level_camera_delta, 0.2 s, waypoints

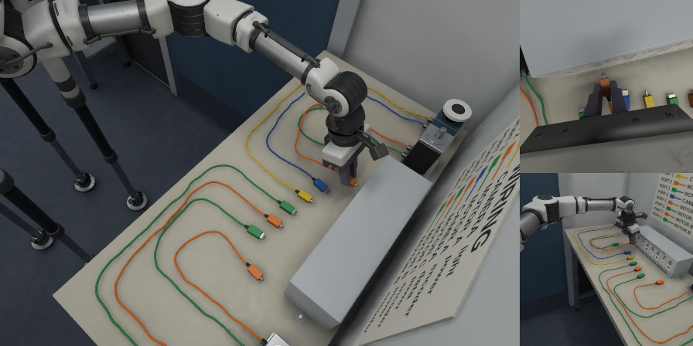R 235 694 401, 26 94 -22, -64 0 -77, 16. Camera 751, 4 86 50, 100 -5 0

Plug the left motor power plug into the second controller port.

R508499495500500500485
